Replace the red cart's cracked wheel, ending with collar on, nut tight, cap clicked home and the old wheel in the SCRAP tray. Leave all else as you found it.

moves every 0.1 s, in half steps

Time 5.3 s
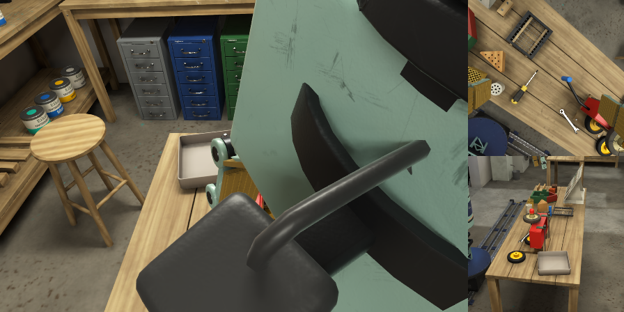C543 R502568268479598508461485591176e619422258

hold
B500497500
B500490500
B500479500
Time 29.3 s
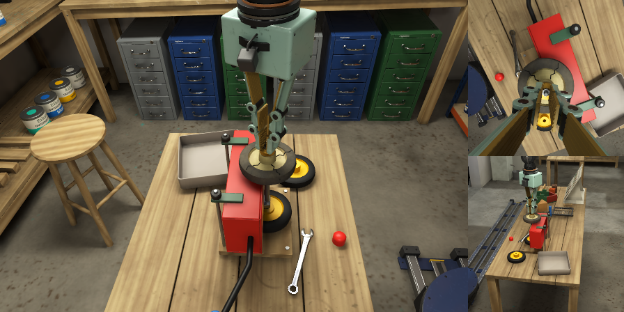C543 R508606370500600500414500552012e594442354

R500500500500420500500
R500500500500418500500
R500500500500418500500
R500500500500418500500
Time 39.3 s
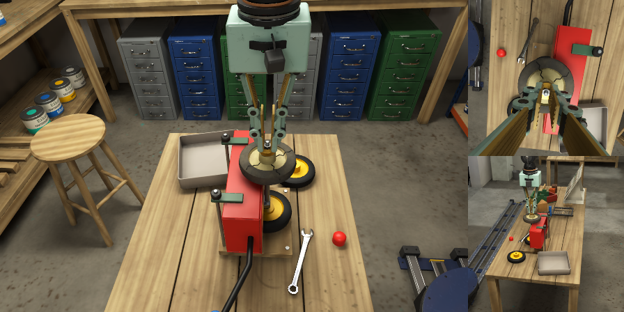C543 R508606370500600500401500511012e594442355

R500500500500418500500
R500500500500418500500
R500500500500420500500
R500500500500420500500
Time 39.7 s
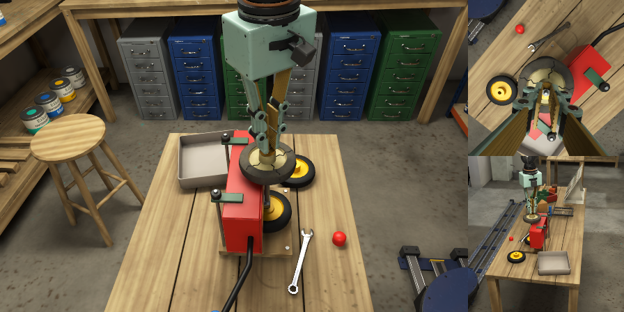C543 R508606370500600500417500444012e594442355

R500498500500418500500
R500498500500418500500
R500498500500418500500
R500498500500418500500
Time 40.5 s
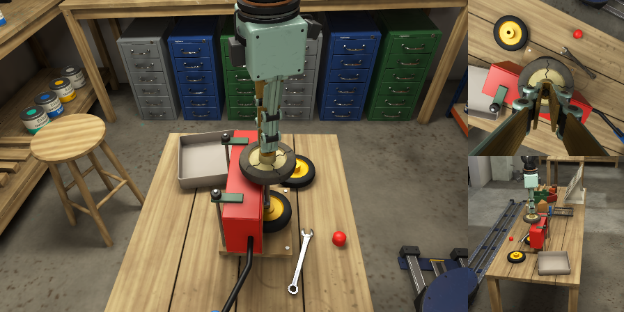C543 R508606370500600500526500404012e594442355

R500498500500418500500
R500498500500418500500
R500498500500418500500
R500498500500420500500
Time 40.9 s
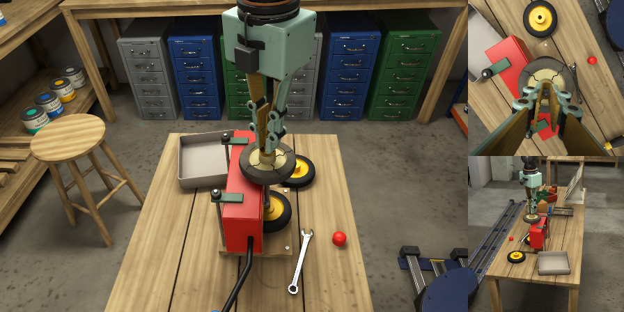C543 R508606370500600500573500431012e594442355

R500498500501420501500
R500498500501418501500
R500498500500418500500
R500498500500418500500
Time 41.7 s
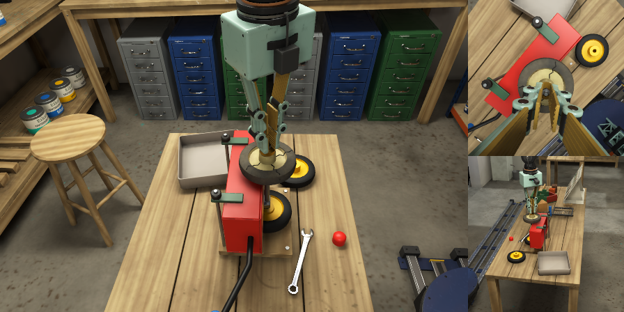C543 R508606370501600500588499547012e594442355

R500498500500422500500
R500498500500450500500
hold
hold
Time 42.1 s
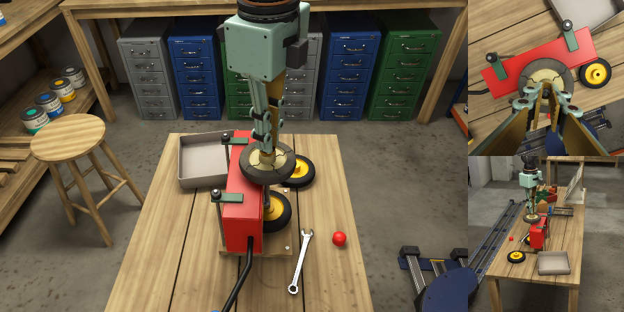C543 R508606370500600500558500581012e594442355

hold
hold
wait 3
R500496500500500500510
hold
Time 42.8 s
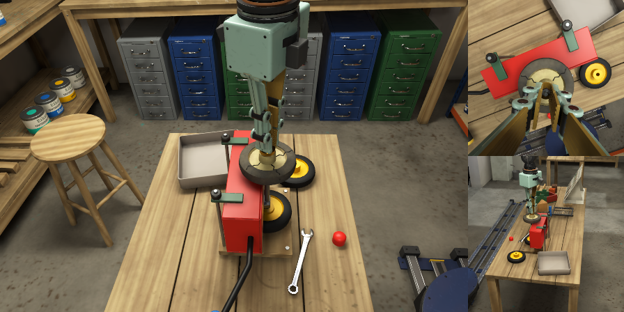C543 R508606370500600500559500581013e594442355

hold
hold
R500502500500516500500
R500502500500548500500
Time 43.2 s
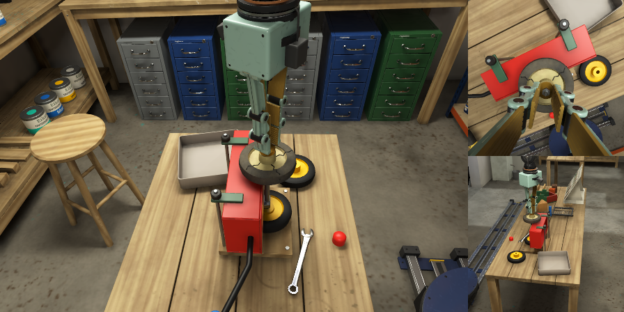C543 R508605370500600500562500578022e594442355

R500500500500572500500
R500500500500580500500
R500500500500582500500
R500500500500582500500
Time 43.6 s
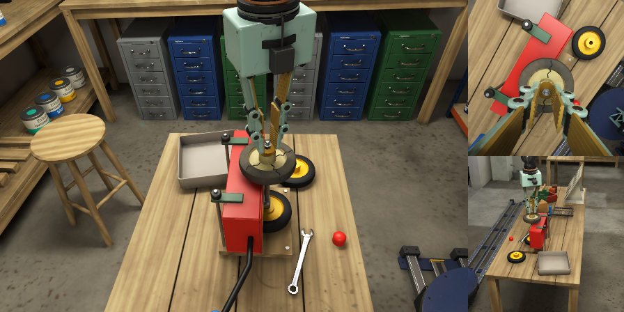C543 R508605370500600500595500531022e594442355

R500500500500582500500
R500500500500582500500
R500500500500582500500
R500500500500582500500
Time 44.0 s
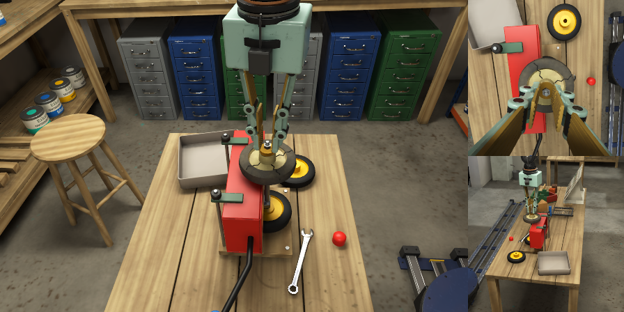C543 R508605370500600500595500470022e594442355

R500500500500582500500
R500500500500582500500
R501500499500582500500
R500500500500582500500
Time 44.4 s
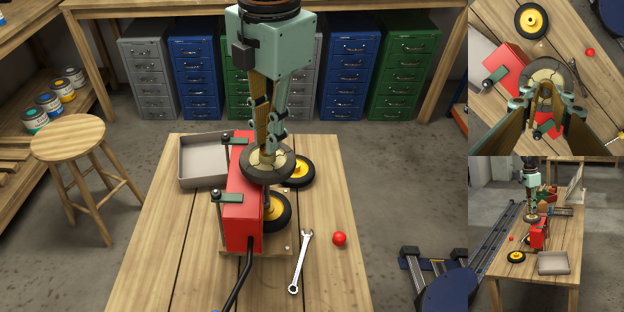C543 R508605370500600500560500420022e595442355

R500500500500580500500
R500500500500582500500
R500500500500582500500
R500500500500582500500
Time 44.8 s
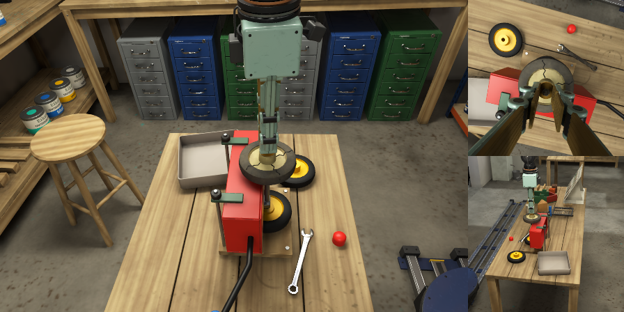C543 R508605370500600500494500400022e595442355

R500500500500582500500
R500500500500582500500
R500500500500580500500
R500500500500580500500
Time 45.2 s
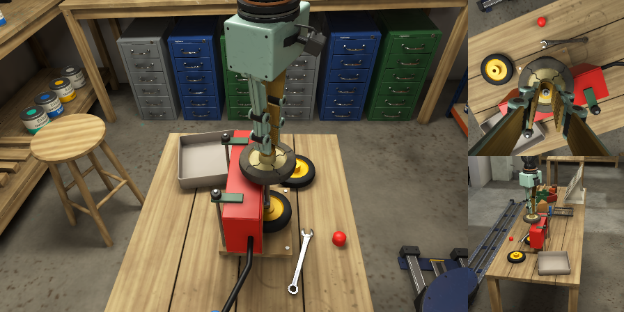C543 R508605370500600500437500422022e594442354

R500500500500582500500
R500500500500582500500
R500500500500582500500
R500500500500582500500
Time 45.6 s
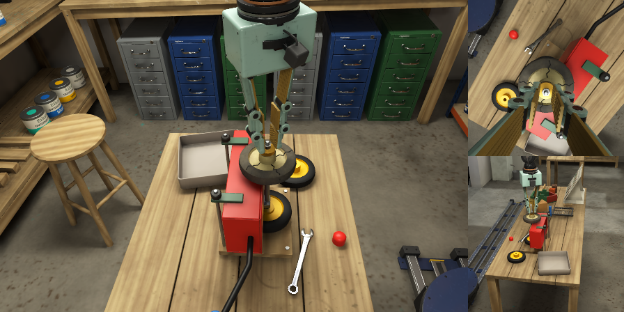C543 R508605370500600500403500474022e594442354

R500500500500582500500
R500500500499580501500
R500500500499582501500
R500500500500582500500
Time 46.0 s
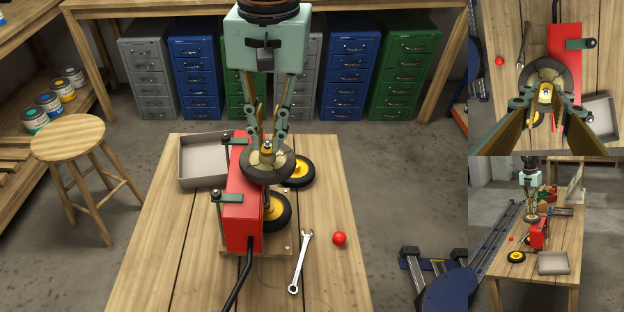C543 R508605370500600500406500535022e594442355

R500500500500582500500
R500500500500582500500
R500500500500582500500
R500500500500578500500
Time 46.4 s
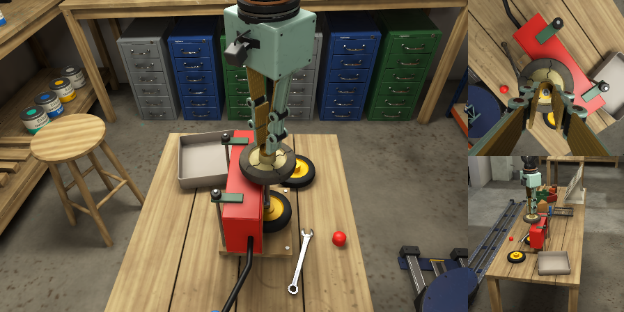C543 R508605370500600500444500583022e594442355

R500500500500552500500
R500500500500522500500
hold
R500500500500498500478
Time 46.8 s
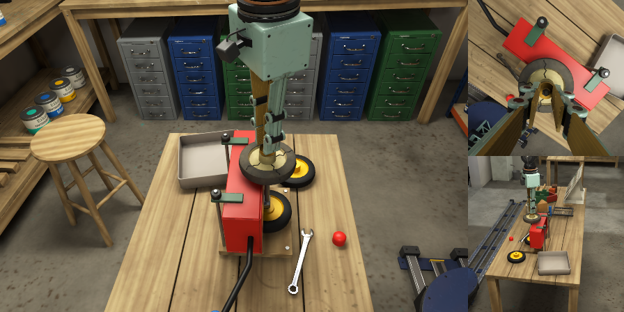C543 R508605370500600500459500591022e594442355

hold
hold
hold
hold
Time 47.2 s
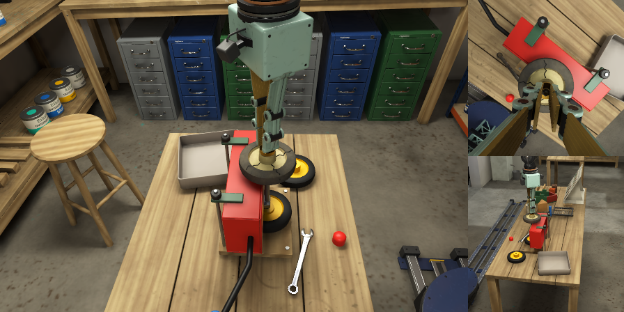C543 R508605370500600500459500591012e594442355

hold
R500500500500498500500
R500500500500472500500
R500500500500440500500
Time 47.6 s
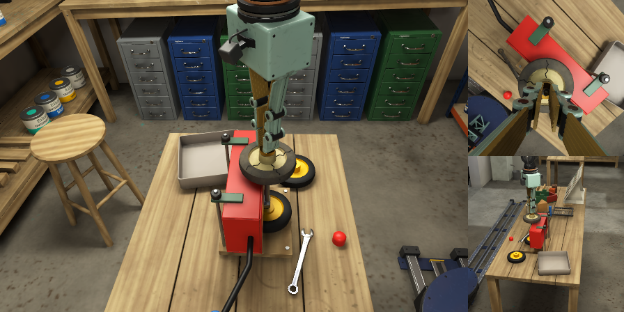C543 R508605370500600500446500584012e594442355

R500500500500422500500
R500500500500418500500
R500500500500418500500
R500500500500418500500
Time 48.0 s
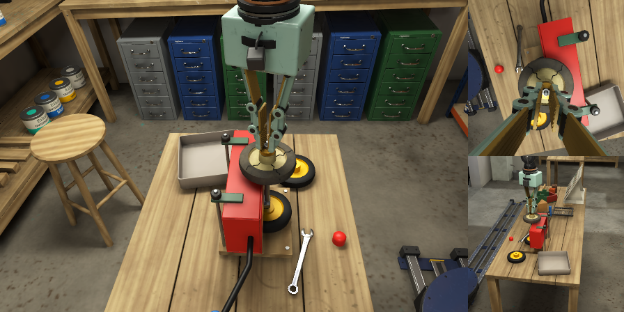C543 R508605370500600500407500536012e595442355

R500500500500418500500
R500500500500418500500
R500500500500418500500
R500500500500420500500
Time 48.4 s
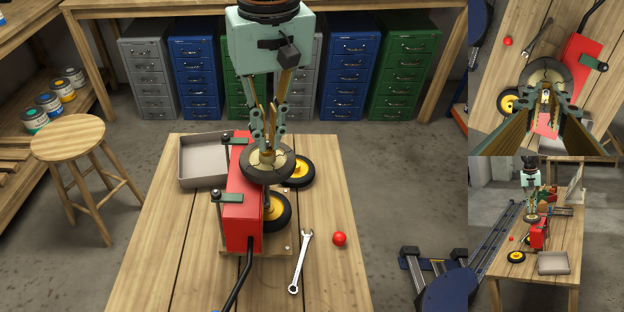C543 R508605370500600500403500475012e595442355

R500500500500420500500
R500500500500418500500
R500500500500418500500
R500500500500418500500
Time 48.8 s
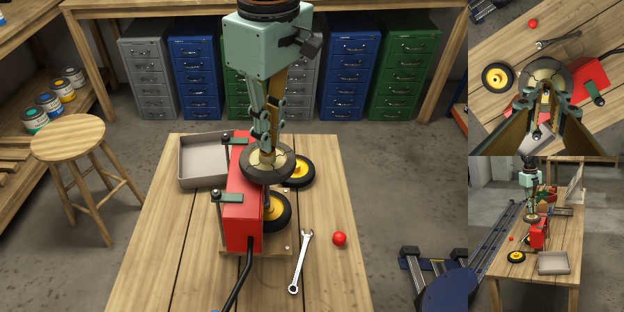C543 R508605370500600500436500424012e594442355

R500500500500418500500
R500500500500418500500
R500500500500418500500
R500500500500418500500
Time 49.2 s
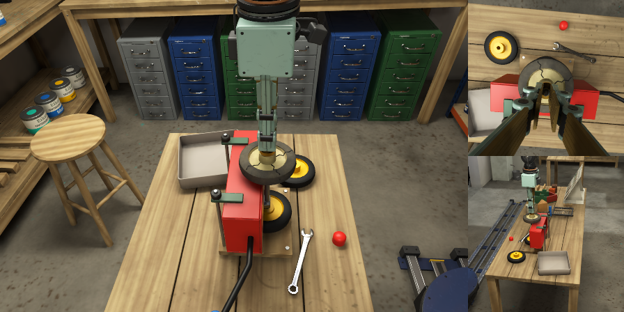C543 R508605370500600500493500400012e594442355

R500500500500418500500
R500500500500418500500
R500500500500420500500
R500500500500420500500
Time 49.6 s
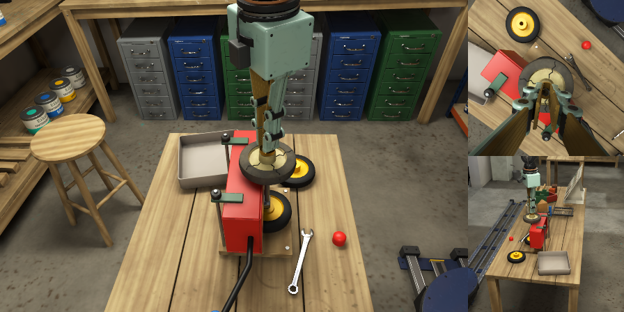C543 R508605370500600500552500415012e594442355

R500500500500418500500
R500500500500418500500
R500498500500418500500
R500498500500418500500
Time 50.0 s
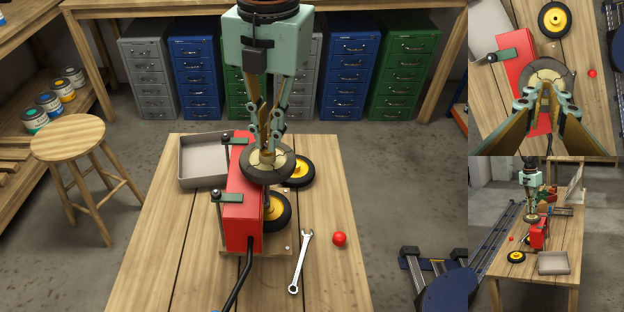C543 R508605370500600500592500461012e594442355

R500498500500418500500
R500498500500418500500
R500498500500418500500
R500498500500418500500
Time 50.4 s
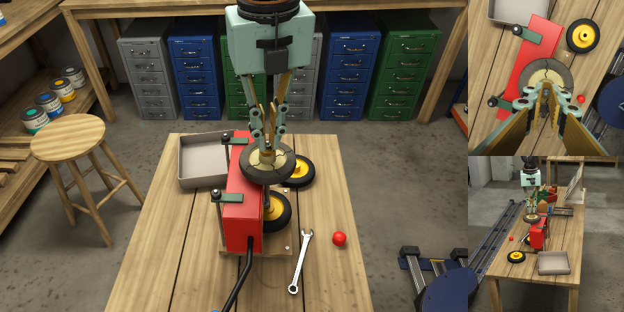C543 R508605370500600500599500515012e595442355

R500498500500418500500
R500498500500420500500
R500498500500420500500
R500498500500428500500
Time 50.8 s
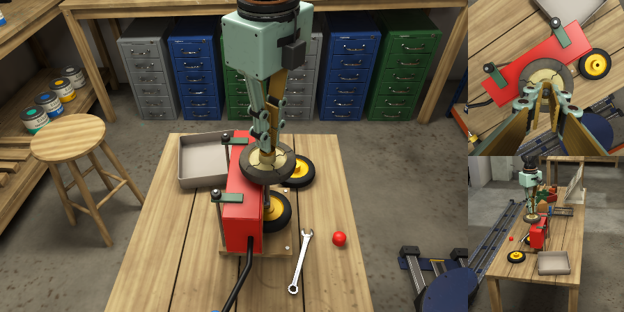C543 R508605370500600500567500574012e595442355

R500498500500458500500
hold
hold
R500498500500500500510
hold
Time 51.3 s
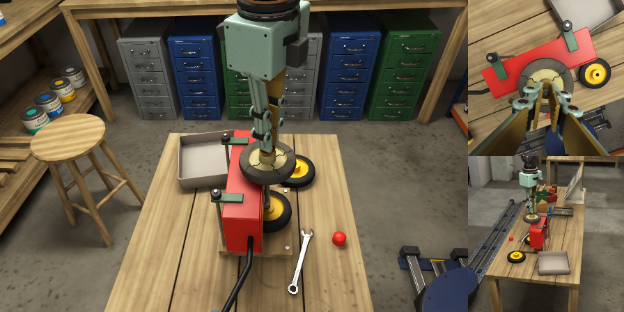C543 R508605370500600500558500581012e595442355

hold
hold
R500502500500502500500
R500502500500526500500
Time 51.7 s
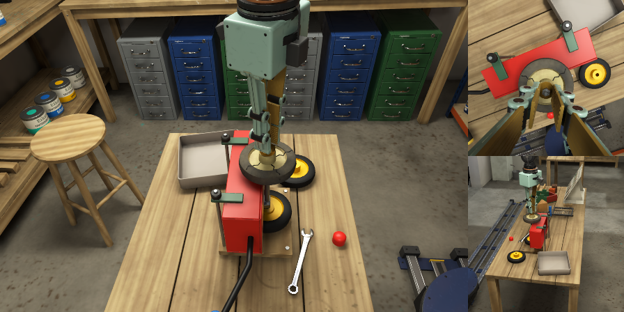C543 R508605370500600500558500581022e595442355

R500500500500558500500
R500500500500578500500
R500500500500582500500
R500500500500582500500
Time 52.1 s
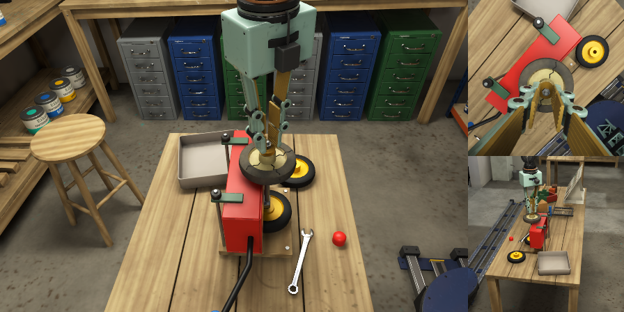C543 R508605370500600500588500548022e595442355

R500500500500582500500
R500500500500582500500
R500500500500582500500
R501500499500582500500
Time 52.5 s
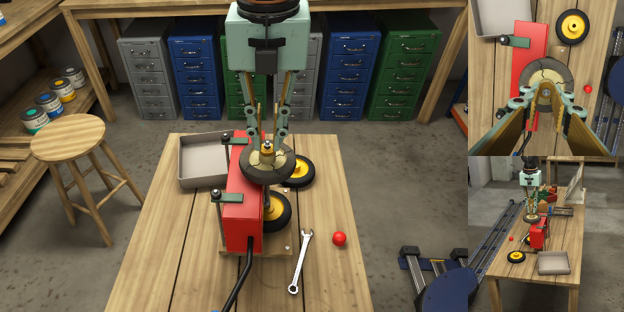C543 R508605370500600500598500480022e595442355

R500500500500580500500
R500500500500580500500
R500502500500582500500
R500500500500582500500
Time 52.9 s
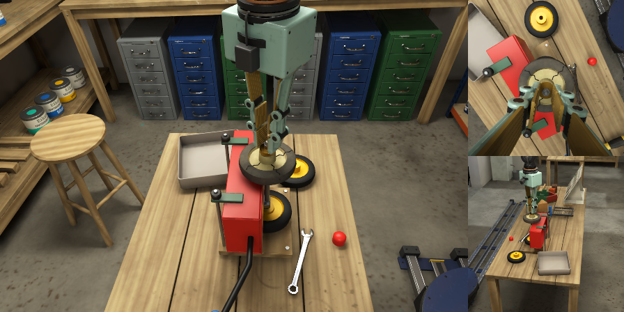C543 R508605370500600500574500433022e595442355

R500500500500582500500
R500500500500582500500
R500500500500582500500
R500500500500582500500
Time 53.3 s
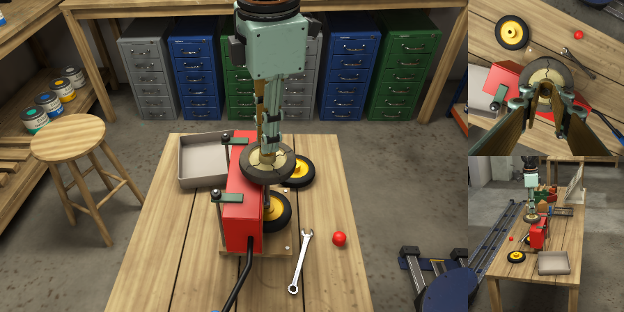C543 R508605370500600500520500402022e595442355

R500500500500582500500
R500500500500582500500
R500502500500582500500
R500500500500582500500
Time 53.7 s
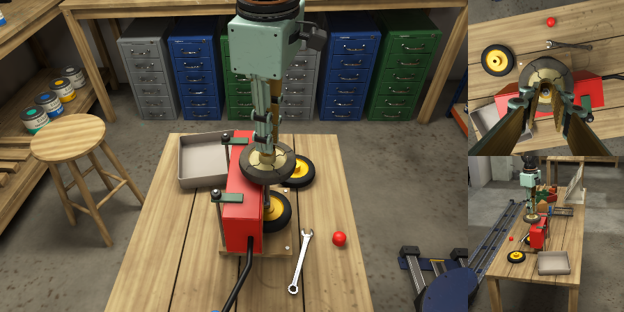C543 R508605370500600500452500412022e594442355

R500500500500580500500
R500500500500582500500
R500500500500582500500
R500500500500582500500
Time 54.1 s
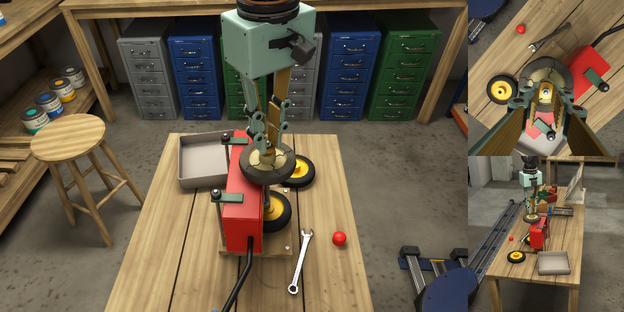C543 R508605370500600500410500457022e594442355

R500500500500582500500
R500500500500582500500
R500500500500580500500
R500500500500580500500
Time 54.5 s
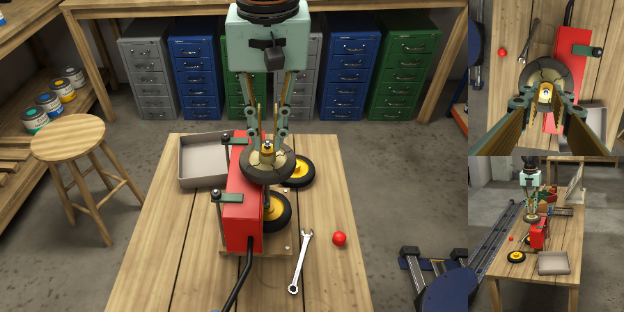C543 R508605370500600500401500517022e594442355

R500500500500582500500
R500502500501582501500
R500500500501582501500
R500500500500582500500
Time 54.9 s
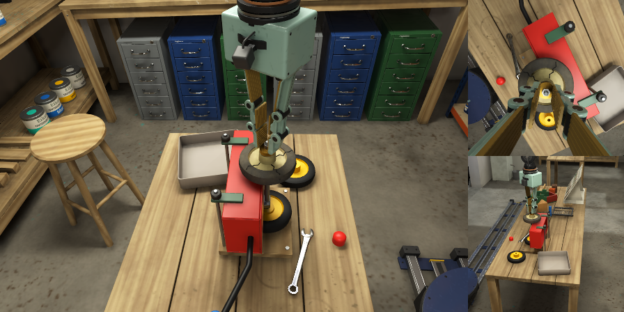C543 R508605370500600501430500571022e594442354

R500500500500574500500
R500500500500544500500
hold
hold
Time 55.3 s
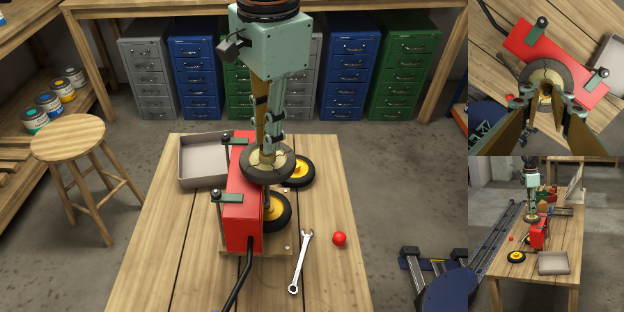C543 R508605370500600500459500591022e594442354

R500500500500498500478
hold
hold
hold
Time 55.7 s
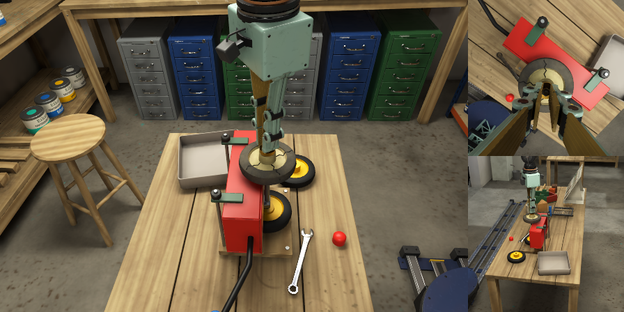C543 R508605370500600500459500591012e594442354

hold
hold
R500500500500492500500
R500500500500464500500
